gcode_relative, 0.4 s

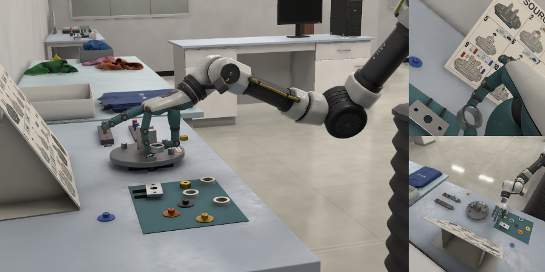R 597 -347 98, 32 8 -95, 94 11 32, 75, tips 15 13 109, 20 54 124, 4 153 102, -18 145 98, -38 123 85. Base. Camera 746 770 407, -23 -94 -25, -97 24 -2

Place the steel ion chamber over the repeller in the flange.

G91 G1 X-4.3 Y-93.7 Z19.4 A0.2 B0.1 C-6.6 S59.8
